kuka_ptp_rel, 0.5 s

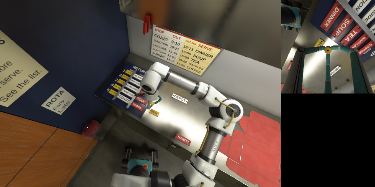R joints 121 28 -90 97 -77 102 -93, 520 -47 81, 5 -12 -99, 95 -30 8, 23, tips 0 -18 199, 15 9 199, -15 9 199. Torso joints 200. Base. Camera 217 0 818, 45 5 -89, 10 -99 0

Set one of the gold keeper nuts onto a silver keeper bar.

PTP_REL {A1 0.00, A2 -18.67, A3 -0.13, A4 -13.53, A5 1.89, A6 -0.45, A7 -40.32}
GRIP(8.4)
SET_thumb({thumb_x 0.0, thumb_y 0.9, thumb_z -0.8})
SET_index({index_x 0.7, index_y -1.2, index_z 0.0})
SET_middle({middle_x 1.0, middle_y 1.5, middle_z -0.9})
